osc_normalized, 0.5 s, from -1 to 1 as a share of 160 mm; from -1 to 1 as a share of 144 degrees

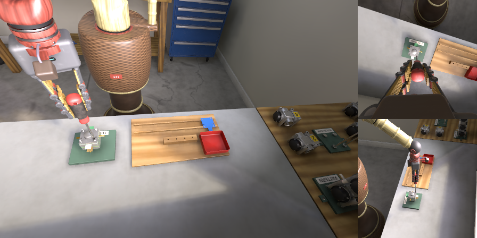R 633 -12 257, -2 1 -100, -38 92 2, 31. Camera 952 172 601, -61 17 -77, 12 98 13

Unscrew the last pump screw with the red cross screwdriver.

[-0.009, 0.005, -0.044, 0.000, 0.001, 0.081, 0.67]
